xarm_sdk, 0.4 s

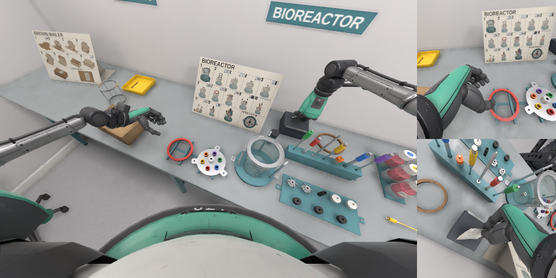R 529 -439 162, 51 -20 -84, -78 31 -54, 0, tips 14 39 124, 21 48 125, 4 50 124, -12 47 121, -28 49 109. L 453 203 167, -8 -53 -84, -99 14 0, 45, tips 15 -17 124, 21 -77 125, 4 -77 126, -12 -77 121, -27 -79 109. Base. Head 0 54. Camera 85 0 624, 56 0 -83, 0 -100 0
right.set_servo_cartesian([528.9, -438.9, 162.3, -147.1, 0.3, -111.6])
right.set_gripper_position(0)
right.move_thumb(14.1, 39.4, 123.6)
right.move_index(20.9, 47.6, 124.6)
right.move_middle(4.2, 50.4, 124.3)
right.move_ring(-12.5, 47.2, 121.3)
right.move_little(-27.7, 48.7, 109.1)
left.set_servo_cartesian([452.9, 202.9, 167.5, 179.9, -32.7, -98.2])
left.set_gripper_position(401)
left.move_thumb(14.9, -16.8, 124.1)
left.move_index(21.0, -77.0, 125.4)
left.move_middle(4.0, -77.1, 125.6)
left.move_ring(-12.5, -77.3, 121.3)
left.move_little(-27.2, -79.1, 108.8)
base.move(0.0, 0.0, 0.0)
head.move(0.0, 54.3)

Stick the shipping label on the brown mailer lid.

right.set_servo_cartesian([522.6, -430.4, 250.0, -140.1, 0.5, -110.0])
right.move_thumb(17.1, 51.4, 119.8)
right.move_index(20.9, 45.6, 123.6)
right.move_middle(4.2, 45.4, 122.3)
right.move_ring(-12.5, 47.7, 121.3)
right.move_little(-27.6, 48.5, 109.1)
left.set_servo_cartesian([452.7, 202.9, 167.5, 179.9, -32.7, -98.2])
left.set_gripper_position(403)
left.move_thumb(14.4, -17.3, 124.1)
left.move_index(20.9, -76.3, 125.5)
left.move_middle(3.9, -77.2, 125.6)
left.move_ring(-12.8, -76.8, 121.3)
left.move_little(-27.1, -79.1, 108.8)
base.move(0.1, 0.2, 0.0)
